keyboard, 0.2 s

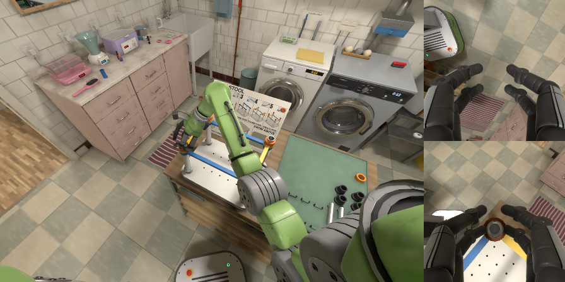R -127 543 420, -56 82 -10, -20 -2 98, 20, tips 19 -18 147, 18 18 146, -18 21 147, -18 -21 146. L -598 644 -40, 0 100 0, -100 0 9, 34, tips 18 25 146, 18 -25 146, -18 -25 147, -18 25 147. Base. Head -9 52. Camera 806, 0 79 62, 100 0 0

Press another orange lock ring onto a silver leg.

R> r2 z2 thumb 0 -3 0 index 0 3 0 middle 0 2 0 ring 0 -2 0
